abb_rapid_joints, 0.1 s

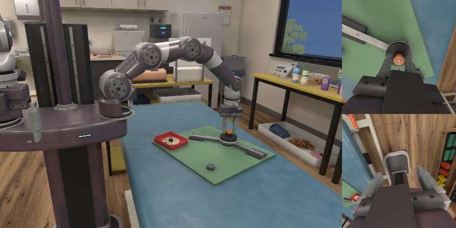R joints -22 -6 23 108 0 55 22, 341 -75 277, 0 0 -100, 0 -100 0, 94. L joints 94 50 20 61 1 49 65, 23 702 76, 1 1 -100, 36 93 1, 38. Torso joints 602. Base. Camera 943 119 518, -90 29 -33, 30 95 1
T_ROB_R: MoveAbsJ [-21.8,-6.4,22.9,108.3,0.0,55.3,21.8], vmax, fine, tool0;
T_ROB_R: g_MoveTo 94.0;
T_ROB_L: MoveAbsJ [94.3,50.0,19.7,60.7,0.5,49.0,64.6], vmax, fine, tool0;
T_ROB_L: g_MoveTo 38.1;
Set_torso [602.3];
Set_base [0.0,0.0,0.0];

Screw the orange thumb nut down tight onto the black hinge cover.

T_ROB_L: MoveAbsJ [94.1,49.8,19.8,61.0,0.2,48.9,93.4], vmax, fine, tool0;
Set_base [0.1,0.0,0.0];
